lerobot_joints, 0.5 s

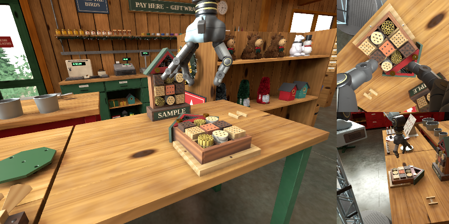R joints -42 78 -60 136 103 61 -107, 469 -93 256, 0 0 -100, 97 23 0, 60, tips 0 -43 176, 30 124 157, 0 41 178, -30 123 159. Torso joints 861. Base. Camera 272 388 325, 55 -77 -33, -82 -57 -5
{"j1.pos": -42.4, "j2.pos": 77.5, "j3.pos": -60.4, "j4.pos": 135.5, "j5.pos": 103.0, "j6.pos": 60.7, "j7.pos": -106.8, "grip.pos": 40, "thumb_x.pos": 0.0, "thumb_y.pos": -42.8, "thumb_z.pos": 175.7, "index_x.pos": 30.3, "index_y.pos": 124.4, "index_z.pos": 157.3, "middle_x.pos": 0.0, "middle_y.pos": 40.8, "middle_z.pos": 177.8, "ring_x.pos": -30.3, "ring_y.pos": 122.9, "ring_z.pos": 158.7, "t1.pos": 860.7, "forward.pos": 0.0, "left.pos": 0.0, "turn_left.pos": 0.0}

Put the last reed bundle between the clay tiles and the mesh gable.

{"done": true}
